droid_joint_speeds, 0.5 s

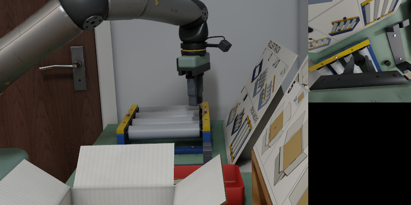R joints 11 56 69 79 -51 80 -100, 577 258 132, -1 0 -100, -38 -93 0, 31. Torso joints 464. Camera 575 -984 400, -9 97 -21, 100 7 -6

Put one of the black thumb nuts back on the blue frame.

[-0.51, 0.31, -0.03, -0.62, -0.20, 0.17, -0.87, 0.81, -0.002]
